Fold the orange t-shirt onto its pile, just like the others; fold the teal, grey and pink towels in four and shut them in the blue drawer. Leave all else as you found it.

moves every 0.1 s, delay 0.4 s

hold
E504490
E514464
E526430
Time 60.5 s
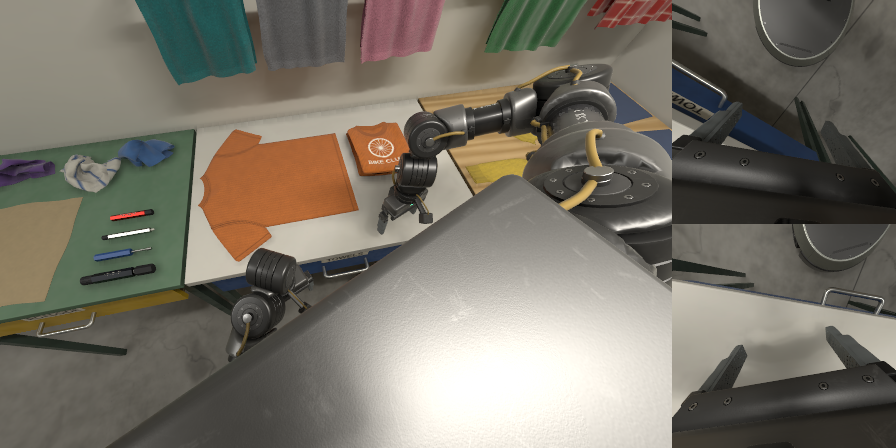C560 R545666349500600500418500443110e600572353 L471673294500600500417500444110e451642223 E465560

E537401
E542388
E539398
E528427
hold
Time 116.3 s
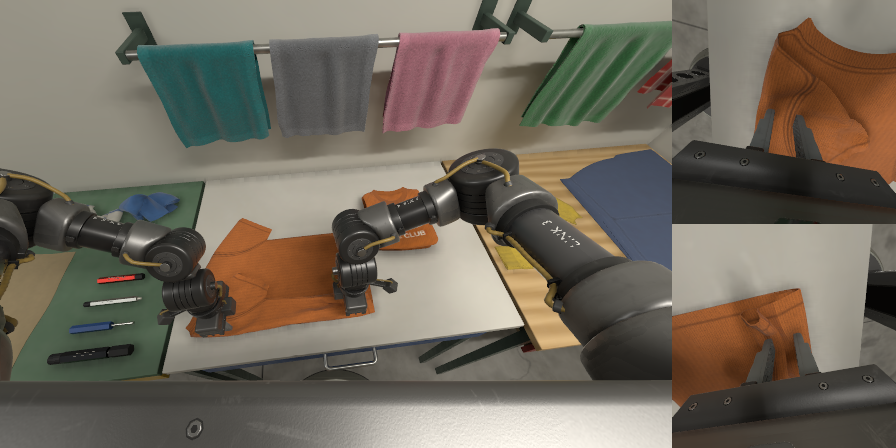C554 R510675311500600500513500401027e563581328 L431675299500600500487500599027e379575311 E500554

R502497521 L496496530
R502497527500500500504 L495497539e501487503
R502497531 L495498548e504486506
R503498535 L495498553
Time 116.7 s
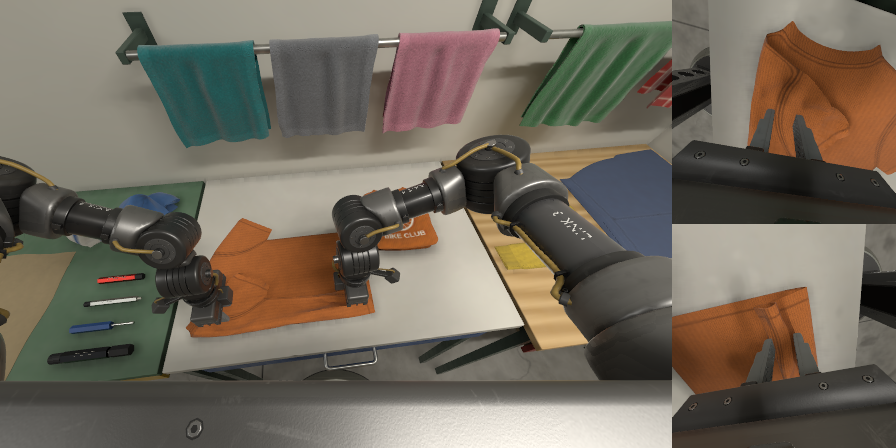C554 R511669314500600500513500401027e564576330 L431669303500600500487500599027e378569312 E500554

R504498539 L494497558
R503498541 L493497560500500500504
R502498541 L493498561
R502499540500500500504 L493499560500500500505e522495515
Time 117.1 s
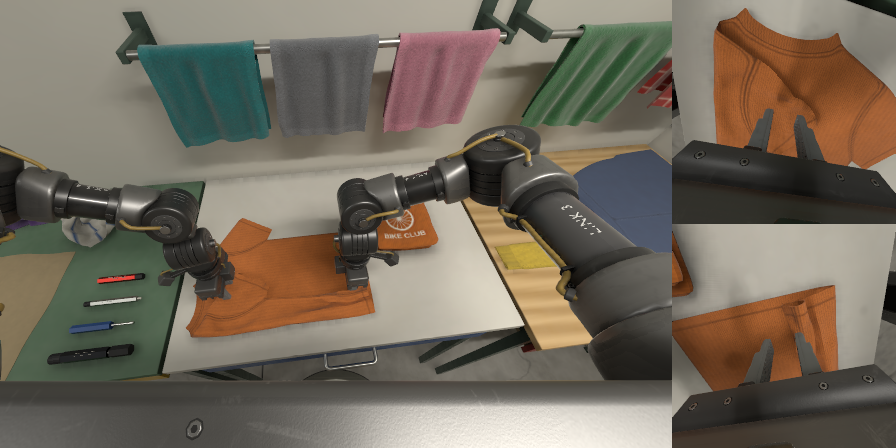C554 R511668323500600500513500401031e566572331 L429668316500600500487500599030e379564313 E500554

R503499539 L493499557
R504499537500500500505 L493499553
R503499534 L495499547
R502500529 L495500540
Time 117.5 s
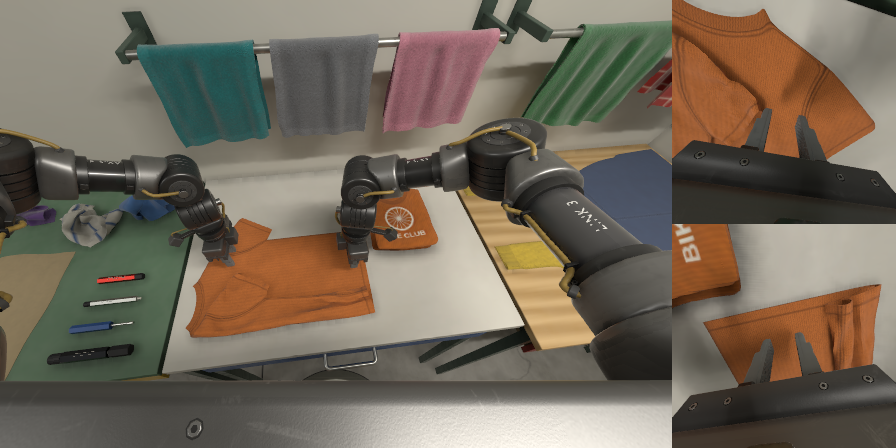C554 R513667341500600500513500401031e566570331 L426667343500600499487501599035e383562317 E500554

R502504526 L496503534
R502509522 L496508528
R502515520 L497515523
R502516517 L497517519
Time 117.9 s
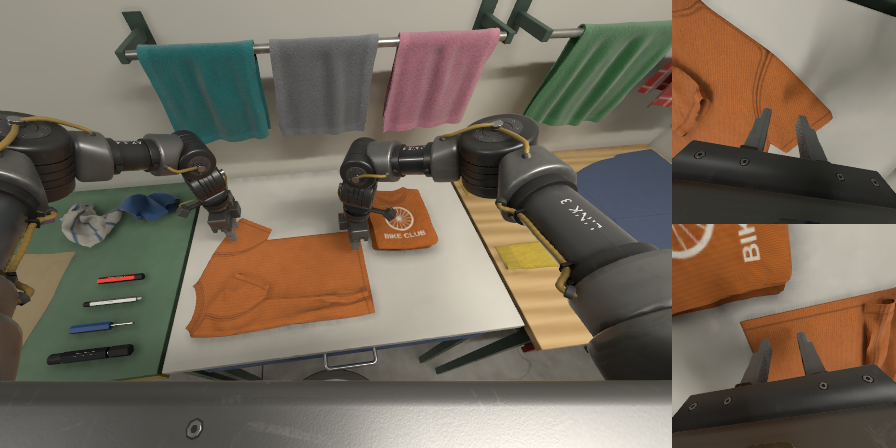C554 R514666355500600499513499401036e562568331 L424667363500600499487501599035e393561322 E500554

R501512511 L498513511
R500505504
hold
R500499499501500500500 L500499499501500500500
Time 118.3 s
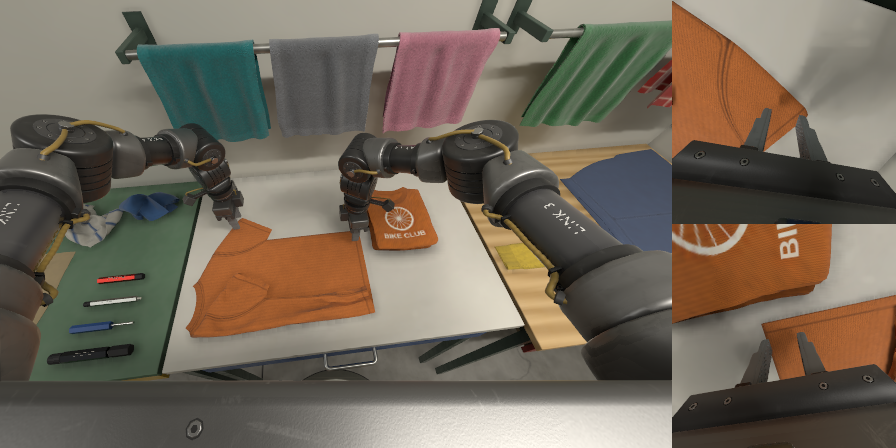C554 R514670364500600499513499401036e557571330 L423670374500600499487501599035e403565326 E500554

hold
hold
hold
R501503500 L500503500
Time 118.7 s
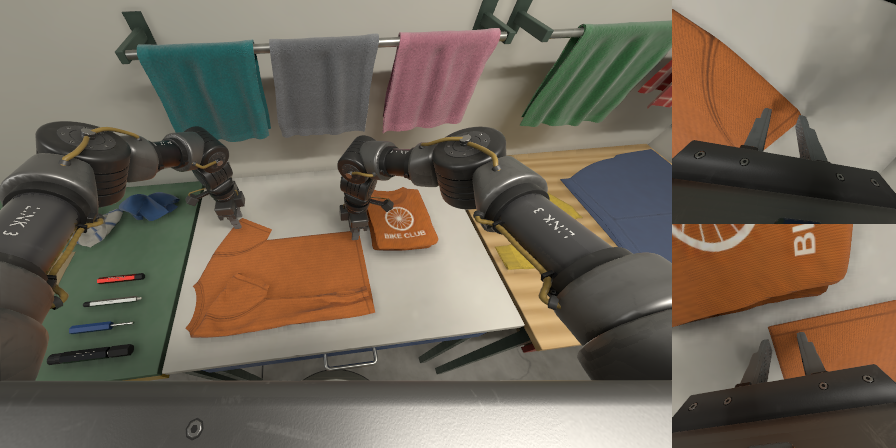C554 R515673366500600500513500401036e554573330 L422673376500600500487500599035e407569327 E500554

R502506499 L499506500
R503508499 L499508500
R503508500 L499508500
R503509500 L499508500
